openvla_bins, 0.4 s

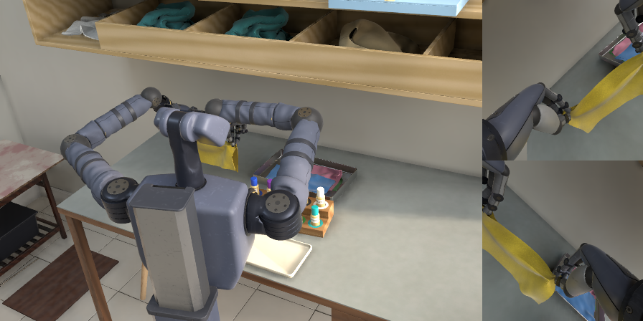R -24 -69 1935, 15 80 58, 38 -59 71, 0, tips 16 34 123, 23 45 124, 6 42 122, -10 43 56, -22 41 51. L -203 -110 2039, 15 80 58, -64 52 -57, 0, tips 19 -38 123, 25 -50 125, 5 -39 121, -10 -43 56, -22 -42 51. Base. Camera 1128, -10 -85 -52

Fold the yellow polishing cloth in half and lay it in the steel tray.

172 104 160 135 131 124 0 128 128 128 128 128 128 128 128 128 128 128 128 128 128 128 172 104 161 135 131 123 0 128 128 128 128 128 128 128 128 128 128 128 128 128 128 128 128 128 128
